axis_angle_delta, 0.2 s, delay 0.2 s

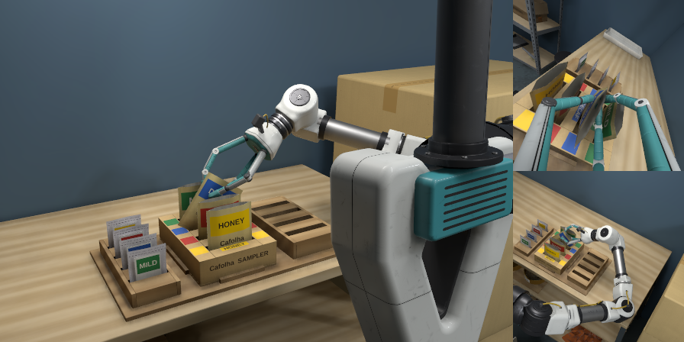R 589 16 135, -2 83 -56, 100 1 -2, 10, tips 0 -16 198, 9 4 197, -7 4 198. Camera -317 448 538, 81 -49 -33, -52 -85 0

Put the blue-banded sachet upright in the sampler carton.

position: 0.0 -0.1 -0.8; rotation: 1.00 0.08 0.01 1.3; gripper: 0.0; thumb: 0.0 1.1 -0.3; index: -0.2 -0.7 -0.2; middle: -0.1 -0.7 -0.1
